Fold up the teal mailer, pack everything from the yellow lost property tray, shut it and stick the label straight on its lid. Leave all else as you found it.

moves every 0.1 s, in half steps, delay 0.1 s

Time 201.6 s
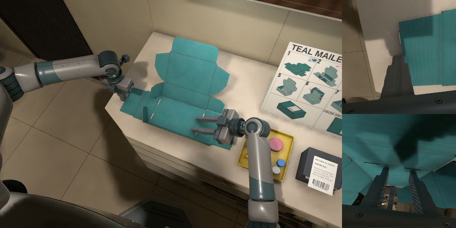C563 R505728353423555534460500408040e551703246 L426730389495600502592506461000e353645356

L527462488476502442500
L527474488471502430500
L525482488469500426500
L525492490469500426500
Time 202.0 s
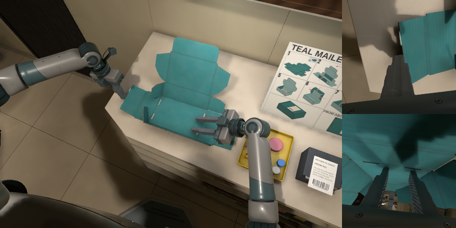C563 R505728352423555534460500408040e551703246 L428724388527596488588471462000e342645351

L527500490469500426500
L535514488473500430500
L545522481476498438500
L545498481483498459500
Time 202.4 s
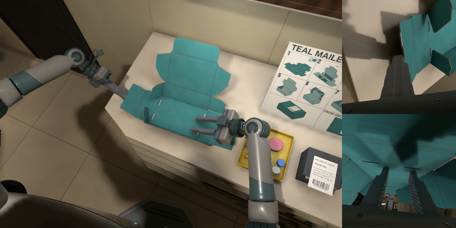C563 R505728352423555534460500408040e551703246 L432725386563572472566431471000e336654343

L541460481e500508494
L541432481e491478509
L549426477e491472513
L560430474e501478514
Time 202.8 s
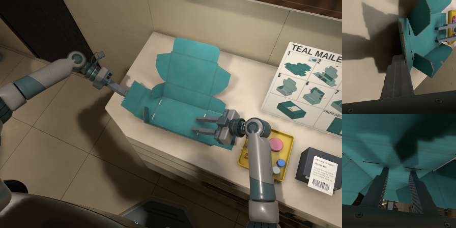C563 R505728352423555534460500408040e551703246 L438720383572562469557421476000e337658341

L570438471e513486517
L578452467e523494518
L584466464e531502518
L588482462e537508517
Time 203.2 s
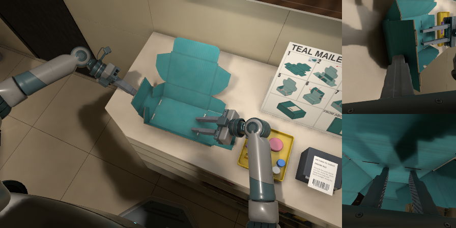C563 R505728352423555534460500408040e551703246 L451708378572562469557421476000e338655343

L588496462e543514517
L586510464e547520515
L576518469e547522513
L551518478
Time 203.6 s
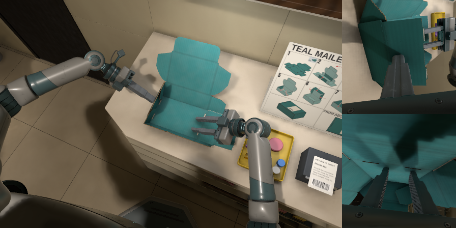C563 R505728352423555534460500408040e551703246 L466708371572562469557421476000e345657346

L523508490
L490490505
L465476514
L445466524
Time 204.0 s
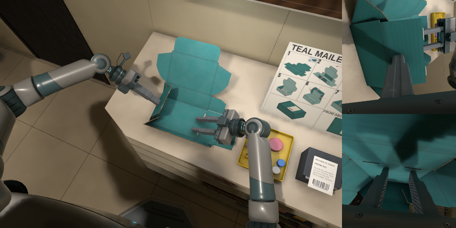C563 R505728353423555534460500408040e551703246 L469709370572562469557421476000e349658347

L434464529502500500500
L430466529504500506500
L426472531505500514500
L428476529507500520500
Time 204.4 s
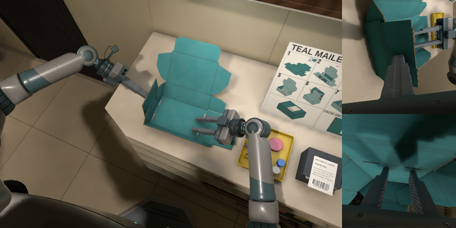C563 R505728352423555534460500408040e551703246 L459703374572563470557422475000e341654346

R502522494 L438478526505498522500e475448510
R502502494 L469470510498486528500e487448517
R504478494497500492500 L501462492488474533500e506446528
R520456497501500484500 L529460478483462539500e524452534
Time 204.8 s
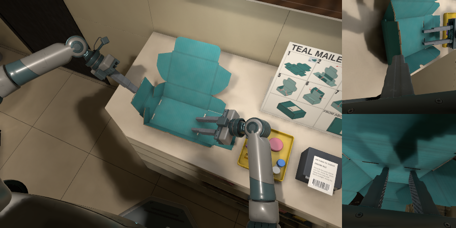C563 R505728352424555534460500408040e551703246 L448699379564572473568431475000e336645347

R542436501506502474500 L540464471479454540500
R570440501509502457500 L548484469477448538500
R586450502512502447500 L552506472476444532500
R591462510516496443500 L558522474476442530500
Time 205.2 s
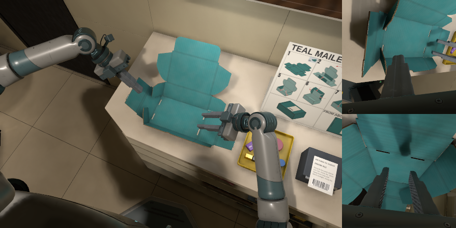C563 R513719352436568536460510409040e558700246 L455693374550584480586450507000e342638353

R586468520518486443500 L558530476476440528500
R574474529518474445500 L558536476476440526500
R563480538517466449500 L557540478476440524500
R551486541515462453500 L553550482475438522500
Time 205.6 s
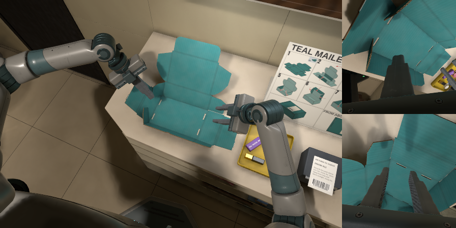C563 R528713356459582539476532408040e569691251 L465699370542589483584469544000e353638358

R545488545515458455500 L549562485475438522500e569524513
R543488545515456455500 L541578489475436520500e562536504
R541488547515456457500 L538586493477438516500e556546496
R539488543513458459500 L532588494479440513500e547556489
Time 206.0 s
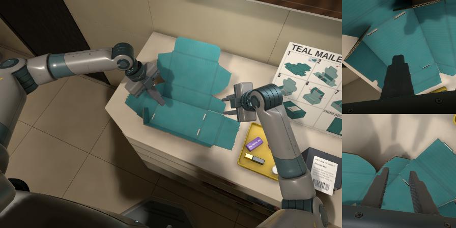C563 R535712363471588538506541409040e575683261 L473709368537592484567486573000e365643361

R535488540512462463500 L526578496483448511500e541548489
R524490526508474473500 L518552495488466507500e528532492
L508524497
hold
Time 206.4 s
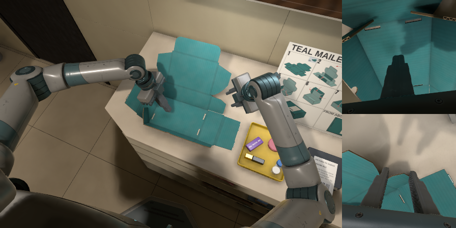C563 R542710371483591539537543418040e578677268 L479723368534593485540500592000e372651359

hold
hold
R498500498
hold
hold
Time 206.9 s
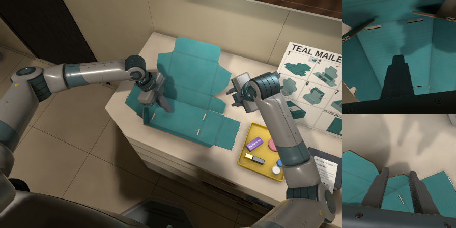C563 R542710371483590539538543418040e578676268 L479724368535593485540500592000e373651359

R496498496
hold
hold
hold
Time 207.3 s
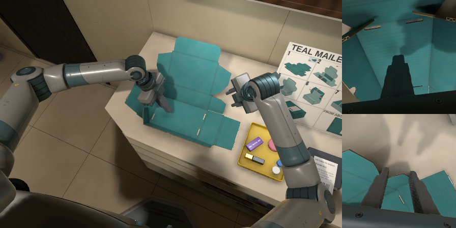C563 R542710371483590539538543418040e578677268 L479724368535593485540500592000e373651359

R497516512500500500460 L502514496500498500536
R496536526 L506530494
R492554535 L506538494
R490562535 L504536498
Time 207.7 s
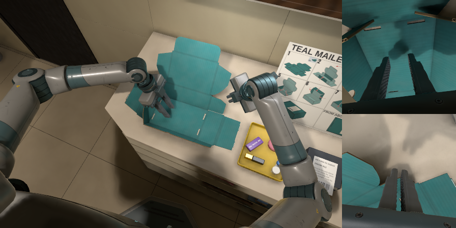C563 R542714374483591539538542418000e576677269 L479727367535593485539500592036e373653358

R488562531 L500532496
R486556523 L498528496
R478534496 L498530496
R470510466
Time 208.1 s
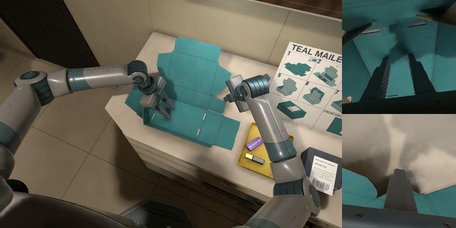C563 R539724379483591539538542418000e571681272 L480729367535592485539500592036e374655357

R462492442
R451490433e509514461
R436502436
R425502455
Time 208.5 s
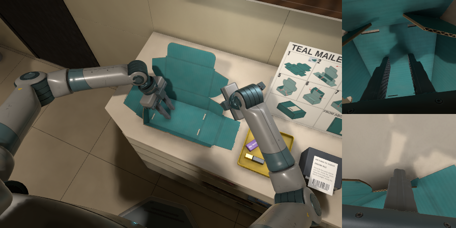C563 R533723369483590540538543418000e572683266 L480729367535592485539500592036e374655357

R418500474
R413500486
R418500502
R430498509
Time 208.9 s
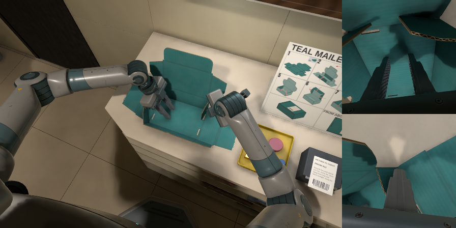C563 R521723365484590540538543418000e567687265 L480729367535592485539500592036e374655357

R476496508
R526498500
R564500498
R576500495498500500500
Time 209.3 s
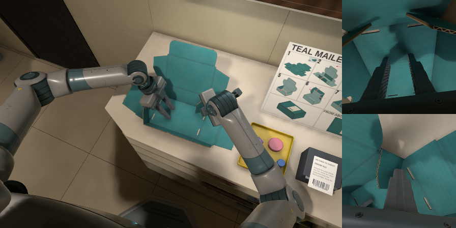C563 R514723366483591539538543418000e564689268 L480729367536592485539500592036e374655357

R570502467486500499500
R557502430472500498500
R541500397460500497500e539472487
R528500382456502497500e533476488
